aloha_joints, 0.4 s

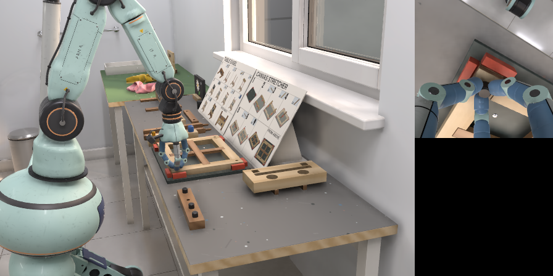R joints -6 7 139 -3 23 -83, 284 30 46, 1 0 -100, -1 100 0, 9, tips 0 -10 145, 8 10 144, -14 4 146. Torso joints 190. Base. Camera 74 -1296 585, 22 92 -32, 97 -25 -5
[-0.097, 0.125, 2.428, -0.049, 0.396, -1.441, 0.06, 0.000, -0.010, 0.145, 0.008, 0.010, 0.144, -0.014, 0.004, 0.146, 0.190, 0.000, 0.000, 0.000]

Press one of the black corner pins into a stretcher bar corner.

[-0.100, 0.118, 2.424, -0.049, 0.411, -1.438, 0.11, 0.000, -0.015, 0.145, 0.011, 0.012, 0.144, -0.018, 0.006, 0.146, 0.190, 0.000, 0.000, 0.000]
